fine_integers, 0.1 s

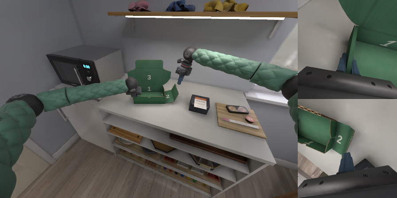R 867 -227 145, -5 18 -98, 54 -82 -18, 0. L 874 111 27, 58 0 -82, 1 -100 1, 9. Base. Head 0 38. Camera 151 -1 560, 78 0 -62, 0 -100 0
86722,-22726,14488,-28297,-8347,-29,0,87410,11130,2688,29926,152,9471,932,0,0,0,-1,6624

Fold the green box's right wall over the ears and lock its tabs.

86693,-24274,12365,-28625,-5874,41,0,87424,11130,2363,29863,193,9672,696,-1,-2,-3,-12,6654
